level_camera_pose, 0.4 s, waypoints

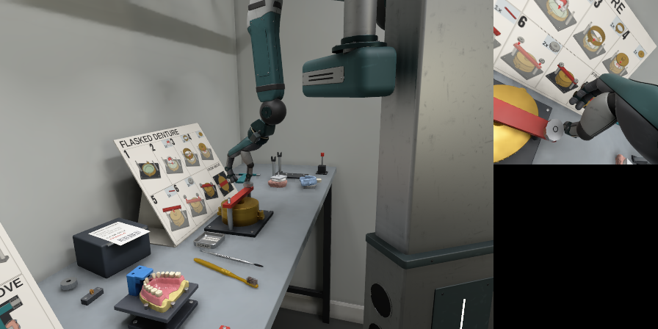R -30 262 967, 0 100 0, -83 0 56, 33, tips 13 25 123, 24 73 125, 6 74 125. Base. Camera 364, -1 22 98, 100 4 0
R493565492500600500417500556033t500500500i500500500m500500500 B500500500

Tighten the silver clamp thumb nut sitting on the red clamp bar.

R496565488500600500416500555040t501493501i500501500
